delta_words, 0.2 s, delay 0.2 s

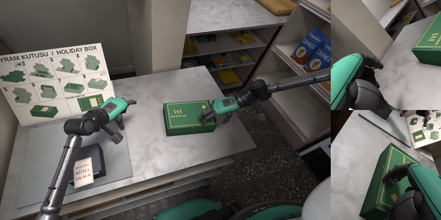R 246 616 385, -10 99 -3, -99 -11 -4, 81, tips 15 -1 124, 24 94 125, 6 96 125, -9 40 66, -21 39 59. L -120 558 368, 17 94 31, -43 35 -83, 67, tips 22 7 125, 15 -106 123, 6 -43 79, -10 -40 71, -22 -39 64. Base. Camera 696, 4 81 58, 100 -5 0

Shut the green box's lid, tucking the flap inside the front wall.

R up 2 open 3t500500500i500500500m500505501r500500500l500500500 L left 17 up 10 near 36 tipaway 1 ccw 3 close 17t494489500i500519503m500500496r500499496l501500495 B500500500
